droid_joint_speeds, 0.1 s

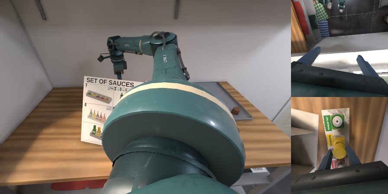R joints -37 100 22 58 -75 81 -55, 355 -693 1019, 1 0 -100, 45 -89 1, 44. L joints 135 35 -114 86 126 -97 46, 459 189 1254, 0 0 -100, 0 100 0, 110. Torso joints 454. Base. Head -76 36. Camera 51 -85 1398, 20 -78 -59, -97 -25 0

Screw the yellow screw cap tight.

[-0.06, 0.05, -0.01, -0.03, 0.05, -0.02, -2.20, 0.60, 0.00, 0.00, 0.00, -0.01, 0.00, 0.00, 0.00, 0.00, -0.001, 0.000, 0.000, 0.00, 0.00, 0.00]
